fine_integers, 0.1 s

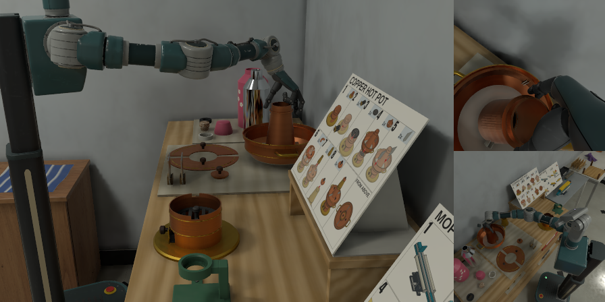R 752 -126 194, -20 8 -98, 92 -34 -21, 96, tips 15 -10 124, 24 103 125, 6 103 125, -10 40 66, -21 39 59. Base. Camera -63 -1535 623, 37 86 -34, 92 -40 -1
75170,-12636,19406,-24296,-16863,1811,9600,1471,-951,12364,2402,10258,12539,591,10350,12532,-1006,4012,6582,-2128,3947,5902,0,0,0

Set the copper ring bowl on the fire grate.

75184,-12639,19408,-24297,-16862,1811,8530,1471,-180,12457,2404,9890,12529,591,9862,12532,-1012,4003,6582,-2098,3952,5906,-2,-2,1
